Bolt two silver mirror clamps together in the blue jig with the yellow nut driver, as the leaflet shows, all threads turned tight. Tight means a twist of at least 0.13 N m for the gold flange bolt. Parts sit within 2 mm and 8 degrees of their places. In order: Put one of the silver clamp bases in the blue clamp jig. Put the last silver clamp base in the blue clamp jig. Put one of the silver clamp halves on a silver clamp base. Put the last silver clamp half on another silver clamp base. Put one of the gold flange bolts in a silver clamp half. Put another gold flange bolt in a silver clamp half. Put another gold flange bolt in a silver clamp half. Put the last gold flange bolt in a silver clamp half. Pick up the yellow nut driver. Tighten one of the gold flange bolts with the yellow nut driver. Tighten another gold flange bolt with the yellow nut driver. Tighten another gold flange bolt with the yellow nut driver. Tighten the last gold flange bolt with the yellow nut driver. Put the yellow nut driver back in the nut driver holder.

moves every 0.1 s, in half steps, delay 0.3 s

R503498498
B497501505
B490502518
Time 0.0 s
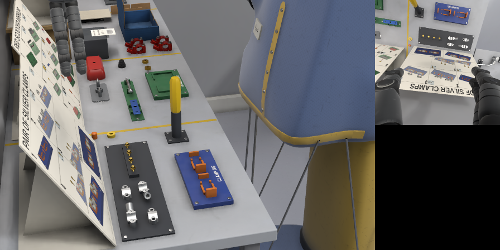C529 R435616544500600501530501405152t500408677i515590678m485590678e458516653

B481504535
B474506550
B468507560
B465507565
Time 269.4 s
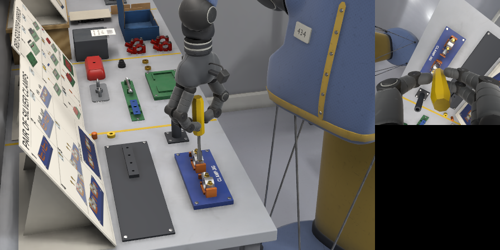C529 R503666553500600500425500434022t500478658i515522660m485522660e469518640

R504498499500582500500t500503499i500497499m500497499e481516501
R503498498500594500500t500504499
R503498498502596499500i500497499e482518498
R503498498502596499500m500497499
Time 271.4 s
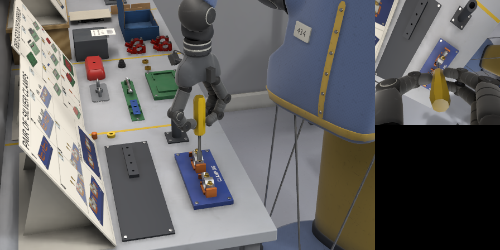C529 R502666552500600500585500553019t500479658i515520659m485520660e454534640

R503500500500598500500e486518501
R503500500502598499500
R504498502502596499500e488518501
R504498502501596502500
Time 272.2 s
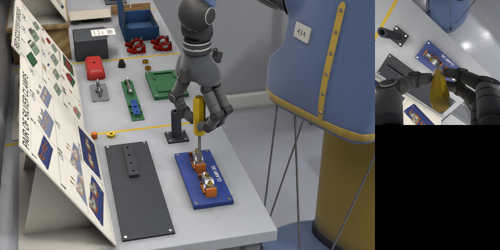C529 R502666553500600500570500429019t500479658i515520659m485520660e449540641

R504500499501596502500e489516498
R504498499503596500500
R504498499502572499500e493512500
R503500500500534500500
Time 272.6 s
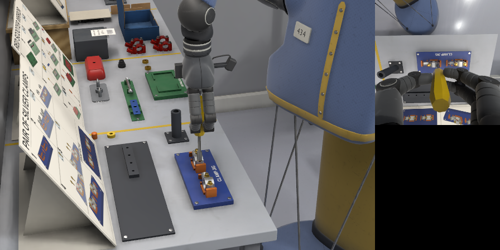C529 R502666553500600500497500400019t500479658i515520659m485520660e447544640

hold
hold
hold
R502498499500494500500t500502499i500498499m500498499
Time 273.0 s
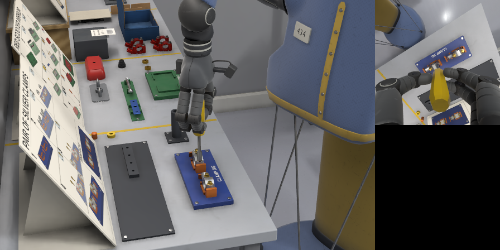C529 R502666553500600500464500407019t500479658i515520659m485520660e446545640

R503498500500490500500t500499500i500501500m500501500
R503500500500484500500t500498500i500502500m500502500
R503498500500474500500t500497500i500503500m500503500
R502498499500448500500t500496500i500504500m500504500
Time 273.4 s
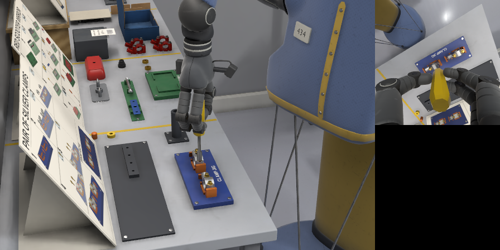C529 R502666553500600500468500405019t500479658i515521659m485520660e446545640

R502498499500420500500e506490501
R502498499498406501500
R502496499498404501500t500498500e510484503
R500496500500404500500m500501500
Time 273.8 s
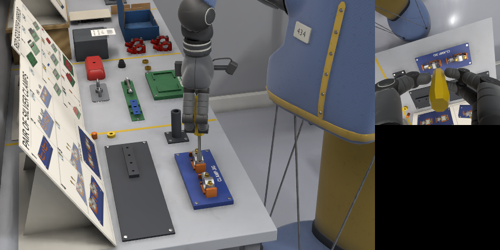C529 R502666553501600500505500400027t500475658i515524659m485524660e447544640

R502496499500404500500t500499501e508488501
R502498499498404501500i500500501
R502498499498404501500e511486502
R502498499500404500500
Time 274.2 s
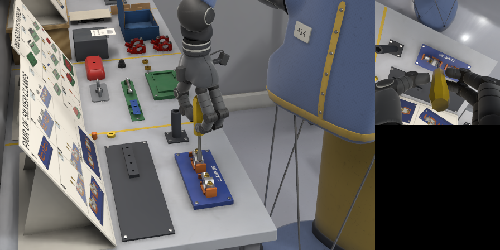C529 R502666553501600500563500422029t500473658i515525660m485525660e448541641

R503496498500404500500e510486500
R503496498498404501500
R503498498498404501500e511486502
R502498499498404501500
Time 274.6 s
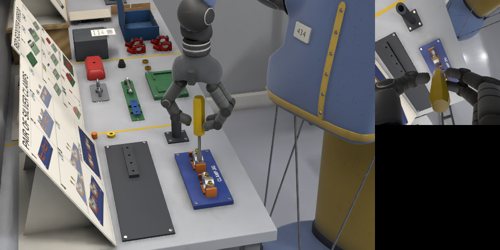C529 R502666553500600501600500492030t500473659i515525660m485526660e451537640

R502498499498404501500e510486500
R504498499500404500500
R504498499500404500500e510486500
R503498498498404501500
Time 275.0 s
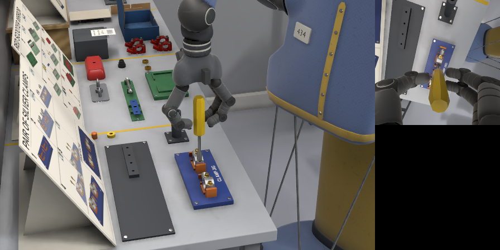C529 R502666553500600500580500560030t500473659i515525660m485526660e454533641

R504496499498404501500e512486503
R504498499500404500500
R503498500500404500500e511486502
R504498499498404501500
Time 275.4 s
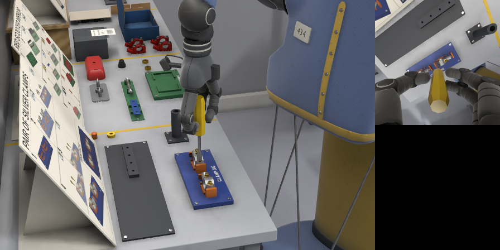C529 R502666552500600500530500596030t500473659i515525660m485526660e456531640

R503496500498404501500e511486505
R503496500500404500500
R503496500500404500500e511486502
R504500502500404500500t500502500i500498500m500499500
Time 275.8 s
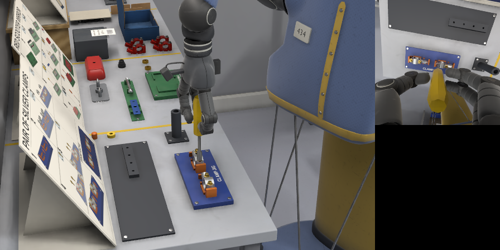C529 R502666552500600500459500591030t500473659i515525660m485526660e460527640

R506498501500404500500t500505500i500495500m500495500e513486501
R503498500500404500500t500505500i500495500
R503496500498424501500t500504500i500495500m500495500e510488503
R503498500499464498500t500503500m500496500
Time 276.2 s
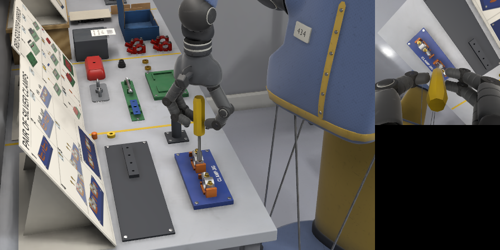C529 R503666553500600500406500533027t500475659i515524660m485525660e464523640

R503498500500500500500t500498499i500499499m500499500
R502500499500526500500t500500498i500498498m500499499
R503500498500548500500t500502498i500497498m500498499e491510501
R502498499500572500500t500504498m500498499
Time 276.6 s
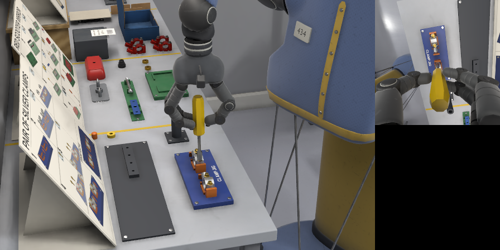C529 R503666553500600500400500502020t500478659i515520661m485520660e465521640

R502498499500590500500t500505498i500497499m500497499e484516502
R502498499500596500500
R503498498502596499500t500504499i500496499
R503498498502594499500m500496499e483520500
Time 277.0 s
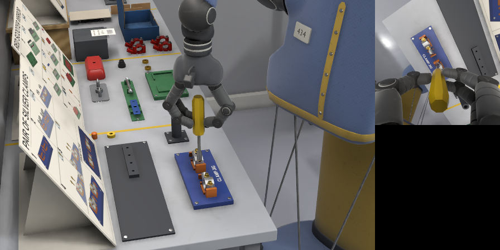C529 R502666553500600500409500541019t500478658i515519659m485520659e464523641

R502498499501594502500
R503498500501594502500e486516501
R503498500500596500500
R500498500500596500500e481518501
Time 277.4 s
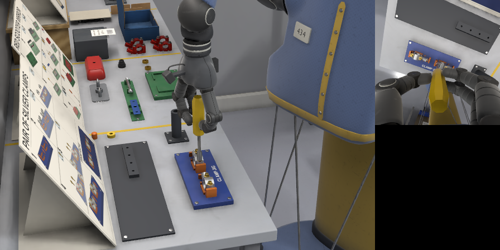C529 R502666552500600500458500591019t500478658i515519660m485520660e460527641

R502498499502594499500
R502498499502594499500e486518498
R503500500501596502500
R503498500501596502500e486518501
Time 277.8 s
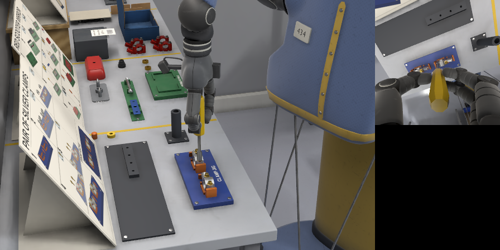C529 R502666552500600500528500596019t500478658i515519660m485520660e457530641

R503498500500594500500
R501500502500594500500e485518503
R501500502502596499500
R503498500502596499500e487518499
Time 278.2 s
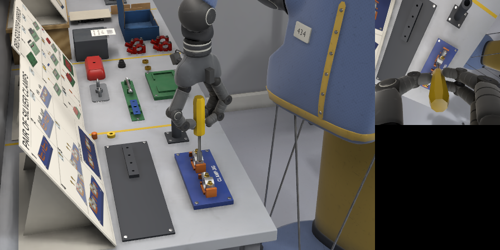C529 R502666553500600500588500547019t500478658i515519660m485520660e453535641

R503500500501594502500
R503500500501594502500e489516498
R503498500502596499500
R503500500502596499500e487518499
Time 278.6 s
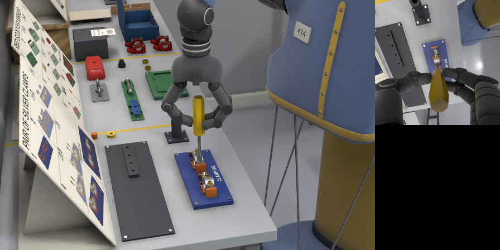C529 R502666553500600500599500487019t500478658i515519660m485520660e451537641

R504500502501594502500
R506498501501594502500
R504498499500596500500e488518501
R503500500502596499500
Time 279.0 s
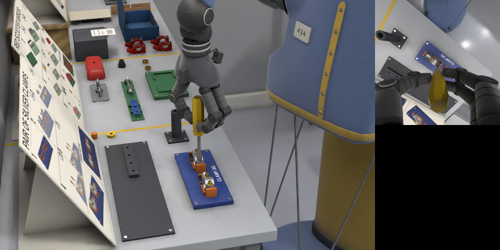C529 R502666553500600500560500420019t500478658i515519660m485520660e448541640

R503500500503594500500e490516500
R504500499501592502500
R504498499500564500500
R503498500500526500500
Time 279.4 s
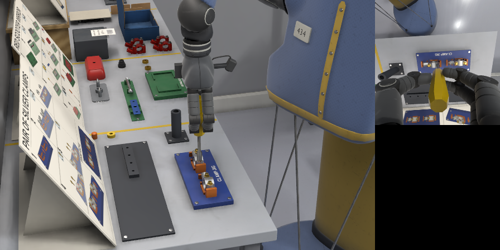C529 R502666553501600500501500400019t500478658i515519660m485520660e447543640

hold
hold
R503500500500496500500t500502499i500498499m500497498
R503500500500490500500t500501500i500499500m500499500
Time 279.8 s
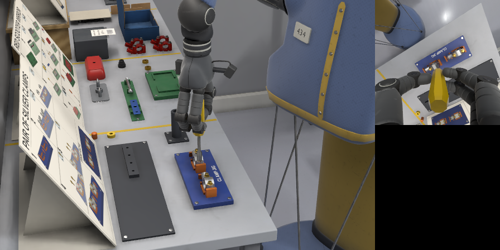C529 R502666553500600500465500406019t500478658i515519660m485520660e445546640

R503498500500484500500t500499500i500501500m500501500e503496500
R502498499500474500500t500497500i500503500m500503500
R502500499498448501500t500496500i500504500m500504500
R502498499498420501500t500496500i500505500m500505500e503492508
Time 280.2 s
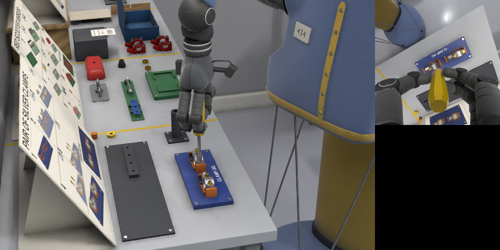C529 R502666553500600500469500405019t500478658i515519660m485520660e445546640

R502496499496406501500i500504500
R502496499494404499500t500499500i500503500e502492516
R500498500496404498500
R502498499496404498500
